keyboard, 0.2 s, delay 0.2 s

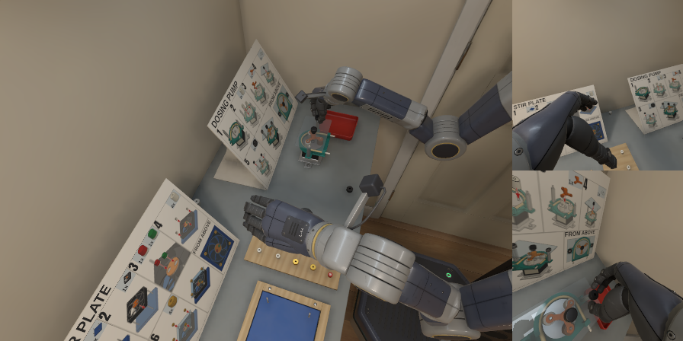R 137 700 713, -1 100 0, -16 0 99, 21, tips 15 29 124, 24 65 125, 6 65 125, -10 40 66, -22 40 58. L 1 528 282, -10 83 55, 92 29 -27, 96, tips 15 12 123, 21 -106 124, 4 -106 125, -13 -107 122, -28 -104 102. Base. Camera 1635, -8 81 59, 100 9 0

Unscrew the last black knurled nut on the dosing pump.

R> e23 x1
